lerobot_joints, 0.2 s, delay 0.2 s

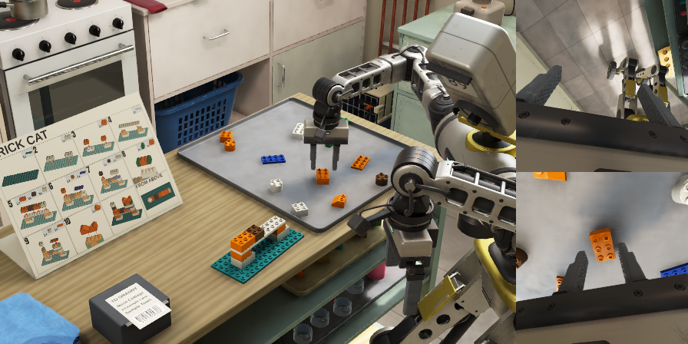R joints 74 92 -74 126 -90 89 -50, 310 -380 52, 0 0 -100, 99 -12 0, 44. L joints 5 121 19 106 127 -102 23, 319 377 283, 0 0 -100, 0 -100 0, 110. Torso joints 308. Base. Camera 631 1316 1081, -7 -85 -52, -100 9 0
{"right_j1.pos": 73.8, "right_j2.pos": 92.4, "right_j3.pos": -74.5, "right_j4.pos": 125.6, "right_j5.pos": -89.9, "right_j6.pos": 89.0, "right_j7.pos": -50.0, "right_grip.pos": 40, "left_j1.pos": 4.8, "left_j2.pos": 121.1, "left_j3.pos": 18.6, "left_j4.pos": 105.6, "left_j5.pos": 127.1, "left_j6.pos": -101.6, "left_j7.pos": 23.4, "left_grip.pos": 100, "t1.pos": 308.0, "forward.pos": 0.0, "left.pos": 0.0, "turn_left.pos": 0.0}

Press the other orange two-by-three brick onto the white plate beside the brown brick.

{"right_j1.pos": 72.5, "right_j2.pos": 92.2, "right_j3.pos": -75.5, "right_j4.pos": 125.1, "right_j5.pos": -91.2, "right_j6.pos": 87.2, "right_j7.pos": -50.5, "right_grip.pos": 40, "left_j1.pos": 4.8, "left_j2.pos": 121.2, "left_j3.pos": 18.6, "left_j4.pos": 105.6, "left_j5.pos": 127.1, "left_j6.pos": -101.6, "left_j7.pos": 23.4, "left_grip.pos": 100, "t1.pos": 307.9, "forward.pos": 0.1, "left.pos": 0.1, "turn_left.pos": 0.0}
